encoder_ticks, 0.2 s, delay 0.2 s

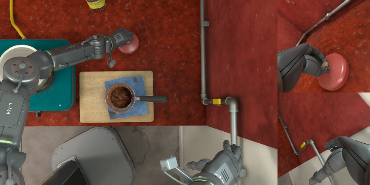R joints 133 8 -113 94 94 -68 84, 514 55 1167, 0 0 -100, 100 0 0, 81, tips 13 -10 103, 18 89 104, 3 90 105, -11 90 102, -24 88 86. L joints 25 55 -59 58 30 -6 48, 511 487 673, 16 2 -99, -98 -14 -16, 12, tips 13 -33 104, 18 -58 106, 3 -57 105, -10 -52 103, -23 -53 92. Torso joints 736. Camera 424 236 1700, 3 3 -100, 88 -47 1
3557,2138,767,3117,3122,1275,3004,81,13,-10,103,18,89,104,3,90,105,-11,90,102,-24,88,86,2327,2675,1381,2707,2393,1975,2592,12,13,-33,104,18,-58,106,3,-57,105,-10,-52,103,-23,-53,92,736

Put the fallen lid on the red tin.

3557,2138,767,3118,3122,1275,3005,81,13,-10,103,18,89,104,3,90,105,-11,90,102,-24,88,86,2314,2718,1405,2785,2390,1933,2603,0,14,-47,99,18,-50,104,3,-53,104,-10,-52,103,-23,-53,92,736
